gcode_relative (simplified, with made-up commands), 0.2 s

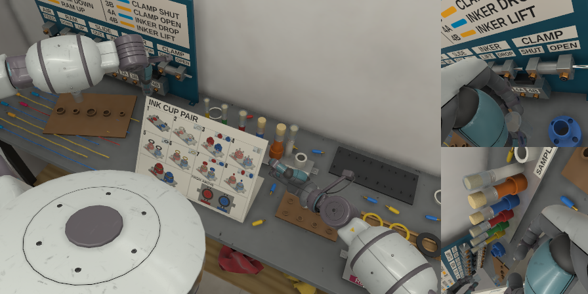R 631 4 190, -2 97 26, 45 24 -86, 11, tips 24 36 133, 26 80 136, 9 55 93. L 669 501 210, 0 0 -100, -67 -75 0, 24, tips 22 -35 153, 34 -79 154, 9 -80 154. Base. Camera 40 -209 1059, 51 33 -80, 55 -84 1

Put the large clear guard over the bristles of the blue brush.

T2 G91 G1 X19.1 Y-44.5 Z9.7 A0.3 B0.0 C-3.1 S10.0
